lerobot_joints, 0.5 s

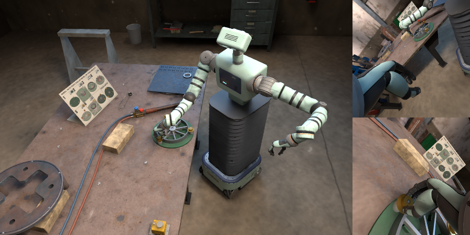R joints 54 0 -11 62 20 -126 127, 602 -148 61, 0 1 -100, 43 -90 -1, 19, tips 10 22 104, 20 54 105, 5 54 104. L joints -33 74 51 102 145 -99 -26, 298 520 242, 0 0 -100, -64 77 0, 19, tips 13 -24 104, 18 -56 106, 3 -55 105. Torso joints 230. Base. Camera 1231 957 1361, -43 -61 -67, -78 63 -7
{"right_j1.pos": 53.7, "right_j2.pos": -0.2, "right_j3.pos": -11.3, "right_j4.pos": 62.3, "right_j5.pos": 19.9, "right_j6.pos": -126.3, "right_j7.pos": 127.5, "right_grip.pos": 24, "right_thumb_x.pos": 10.3, "right_thumb_y.pos": 22.0, "right_thumb_z.pos": 104.2, "right_index_x.pos": 20.5, "right_index_y.pos": 54.0, "right_index_z.pos": 105.0, "right_middle_x.pos": 4.5, "right_middle_y.pos": 53.7, "right_middle_z.pos": 103.8, "left_j1.pos": -32.9, "left_j2.pos": 74.3, "left_j3.pos": 51.1, "left_j4.pos": 102.3, "left_j5.pos": 145.2, "left_j6.pos": -99.0, "left_j7.pos": -26.2, "left_grip.pos": 23, "left_thumb_x.pos": 12.8, "left_thumb_y.pos": -24.2, "left_thumb_z.pos": 104.1, "left_index_x.pos": 17.9, "left_index_y.pos": -55.7, "left_index_z.pos": 105.7, "left_middle_x.pos": 3.2, "left_middle_y.pos": -55.1, "left_middle_z.pos": 104.8, "t1.pos": 230.0, "forward.pos": 0.0, "left.pos": 0.0, "turn_left.pos": 0.0}

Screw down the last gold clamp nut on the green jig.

{"right_j1.pos": 59.3, "right_j2.pos": 1.7, "right_j3.pos": -15.4, "right_j4.pos": 53.8, "right_j5.pos": 31.9, "right_j6.pos": -134.8, "right_j7.pos": 146.8, "right_grip.pos": 32, "right_thumb_x.pos": 10.6, "right_thumb_y.pos": 18.9, "right_thumb_z.pos": 104.3, "right_index_x.pos": 20.7, "right_index_y.pos": 58.4, "right_index_z.pos": 105.2, "right_middle_x.pos": 4.5, "right_middle_y.pos": 58.3, "right_middle_z.pos": 104.3, "left_j1.pos": -33.1, "left_j2.pos": 74.2, "left_j3.pos": 51.4, "left_j4.pos": 102.6, "left_j5.pos": 145.2, "left_j6.pos": -99.0, "left_j7.pos": -26.0, "left_grip.pos": 24, "left_thumb_x.pos": 12.9, "left_thumb_y.pos": -23.6, "left_thumb_z.pos": 104.2, "left_index_x.pos": 17.9, "left_index_y.pos": -55.8, "left_index_z.pos": 105.7, "left_middle_x.pos": 3.7, "left_middle_y.pos": -55.3, "left_middle_z.pos": 104.8, "t1.pos": 229.7, "forward.pos": 0.1, "left.pos": 0.0, "turn_left.pos": 0.0}
